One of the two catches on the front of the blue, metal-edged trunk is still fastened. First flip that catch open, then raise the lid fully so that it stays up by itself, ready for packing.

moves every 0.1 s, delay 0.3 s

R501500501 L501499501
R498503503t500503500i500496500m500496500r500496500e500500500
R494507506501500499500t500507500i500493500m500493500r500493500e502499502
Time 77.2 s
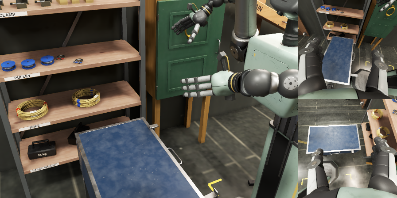C530 R542610596432570479462490592126t500425645i523574647m500574647r477574647e593536542 L546611464454539579586500551126t500576645i523426647m500426647r477426647e654582378

R489513509503501497500t500510500i500490500m500490500r500490500e494500503
R483520512504502496500t500511500i500490500m500490500r500490500e479504503
R475527515505503496500t500509499i500490499m500490499r500490499e465509504
R469533518506505496500t500507499i500489499m500489499r500489499e457515503
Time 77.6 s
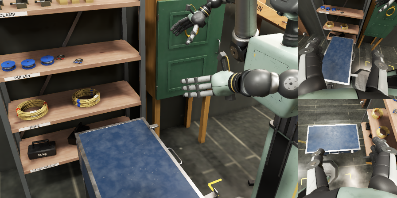C530 R540613597433571480462489592121t500429645i523568647m500568647r477568647e594536543 L546611464454539579586500551126t500576645i523426647m500426647r477426647e654582378

R466537519507507496500t500506500i500489500m500489500r500489500e454520499
R466537519507509497500t500506500i500495500m500495500r500495500e455525495
R468538519508510498500t500507500i500495500m500495500r500495500e457529492
R470539519508511499500t500508500
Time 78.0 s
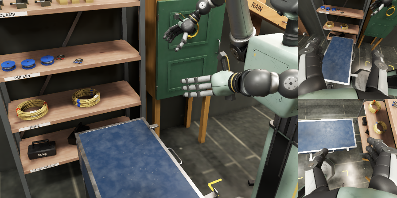C530 R528626603437577490466485593098t500440645i523555646m500555646r477555646e581539545 L546611464454539579586500551126t500576645i523426647m500426647r477426647e654582378

R471540519508512500500t500501500i500496500m500496500r500496500
R472541519509512501500t500512500i500491500m500491500r500491500
R475543519509511501500t500500499i500499500m500499500r500499500
R477545518510511502500t500503499e470551480
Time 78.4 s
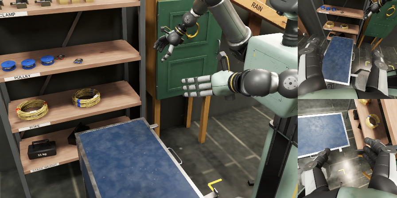C530 R513643611440579507480476595085t500446645i523549646m500549646r477549646e562551542 L546611464454539579586500551126t500576645i523426647m500426647r477426647e654582378

R479545518510510503500i500504500m500504500r500504500
R481546518511507503500
R484548518512505504500
R486549516512503504500e488570478
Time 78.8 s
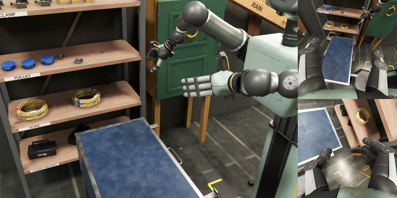C530 R502663619441576527496463593079t500449645i523547646m500547646r477547646e546570536 L546611464454539579586500551126t500576645i523426647m500426647r477426647e654582378

R488550515513501504500e494571481
R490551514514498504500e499572484
R493551512515494504500e503571489
R496549510515491504500e506568497
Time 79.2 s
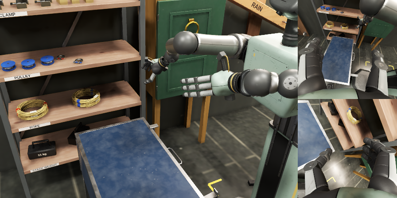C530 R495684627441568543504449586080t500450644i523548646m500548646r477548646e538598528 L546611464454539579586500551126t500576645i523426647m500426647r477426647e654582378

R500545507516490504500
R503536505516489504500
R506528502515487504500
R509523500514486503500
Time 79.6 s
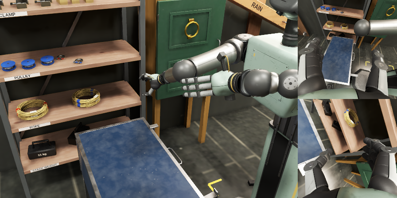C530 R493706632433555550499432573080t500450644i523548646m500548646r477548646e538628525 L546611464454539579586500551126t500576645i523426647m500426647r477426647e654582378

R510518499513486503500
R511515497513485502500
R512512496513484501500
R513510494512484500500e529546515
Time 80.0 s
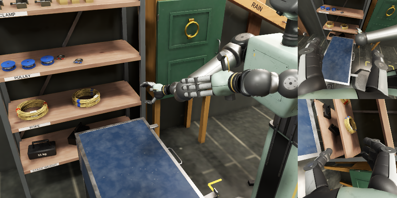C530 R495718633422541547490417556080t500450644i523548646m500548646r477548646e543652529 L546611464454539579586500551126t500576645i523426647m500426647r477426647e654582378

R514510493511484499500e539549513
R514510491510483498500e545547513
R514511491509483497500e546542516
R514512491508483496500e546537517
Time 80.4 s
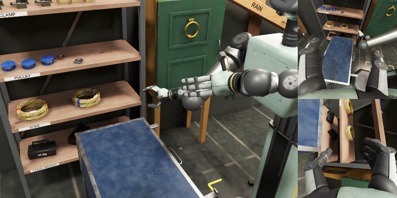C530 R500723631413533535480409536080t500450644i523548646m500548646r477548646e553671536 L546611464454539579586500551126t500576645i523426647m500426647r477426647e654582378

R514514491508483495500e547532519
R513515490508484494500e545527521
R512516490507484493500e543522522
R512518490506484492500e542519525
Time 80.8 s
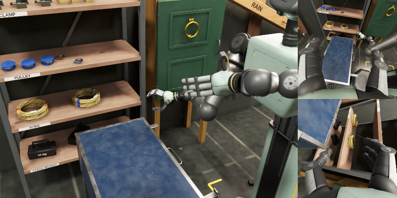C530 R506728627408535517468407517080t500450644i523548646m500548646r477548646e572689542 L546611464454539579586500551126t500576645i523426647m500426647r477426647e654582378

R511520490506484491500e539515526
R510523489505484490500e536512527
R509525488504485490500e534509530
R509527488503485489500e531505532
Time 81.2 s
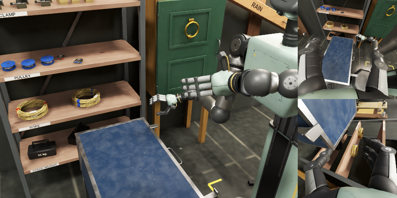C530 R511736622410544499456410498080t500450644i523548646m500548646r477548646e592700552 L546611464454539579586500551126t500576645i523426647m500426647r477426647e654582378

R508526489501486489500e525503534
R507523490500487491500e518501533
R506518492499489493500e511499528
R505512494499492494500e507498523
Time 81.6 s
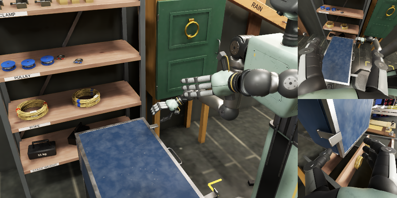C530 R515748617421559483444419481080t500450644i523548646m500548646r477548646e607703564 L546611464454539579586500551126t500576645i523426647m500426647r477426647e654582378

R504507497499495496500e505498517
R503504499499497498500e505499512
R502501500e504499507
hold
